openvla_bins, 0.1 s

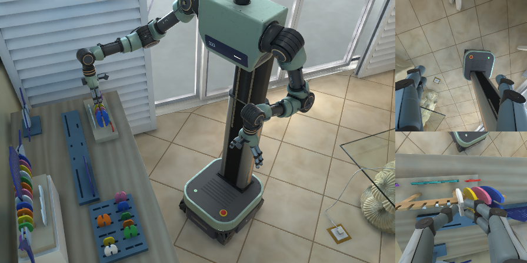R -504 -155 1780, 6 81 59, 39 52 -76, 9, tips 0 -13 146, 12 13 147, -12 14 147. L 205 99 1523, -3 70 72, -73 -50 46, 126, tips 0 75 145, 12 -74 147, -12 -74 147. Base. Camera 1375, 3 -70 -72

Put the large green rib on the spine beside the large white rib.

128 128 128 128 128 128 18 128 128 128 128 128 128 128 128 128 128 128 128 128 128 128 255 128 128 128 128 128 128 128 128 128 128 128 128
